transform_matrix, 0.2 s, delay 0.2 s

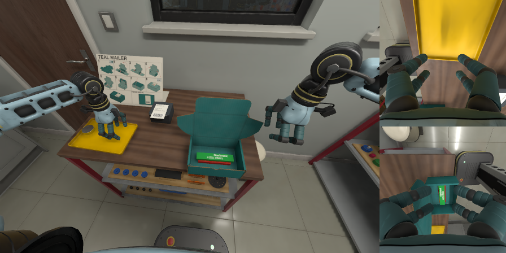R 418 -224 953, -3 10 -99, -100 1 3, 34, tips 19 -25 109, 19 25 110, -19 25 109, -19 -25 110. L 470 355 840, 0 -2 -100, 100 0 0, 55, tips 19 35 131, 19 -36 131, -19 -35 131, -19 36 131. Base. Head 6 49. Camera 131 8 1290, 66 7 -75, 10 -99 0
right matrix: -0.012 -0.999 -0.030 0.418 -0.995 0.008 0.104 -0.224 -0.104 0.031 -0.994 0.953; gripper: 0.034; thumb: 0.019 -0.025 0.109; index: 0.019 0.025 0.110; middle: -0.019 0.025 0.109; ring: -0.019 -0.025 0.110
left matrix: -0.001 1.000 -0.003 0.470 1.000 0.001 -0.016 0.355 -0.016 -0.003 -1.000 0.840; gripper: 0.055; thumb: 0.019 0.035 0.131; index: 0.019 -0.036 0.131; middle: -0.019 -0.035 0.131; ring: -0.019 0.036 0.131
base: 0.000 0.000 0.000
head: 0.101 0.849

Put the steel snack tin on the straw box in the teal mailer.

right matrix: -0.011 -0.999 -0.030 0.419 -0.994 0.008 0.105 -0.224 -0.105 0.031 -0.994 0.953; gripper: 0.033; thumb: 0.019 -0.025 0.110; middle: -0.019 0.025 0.110
left matrix: -0.002 1.000 0.000 0.500 1.000 0.002 -0.003 0.499 -0.003 0.000 -1.000 0.823; gripper: 0.056; thumb: 0.019 0.036 0.131; middle: -0.019 -0.036 0.131
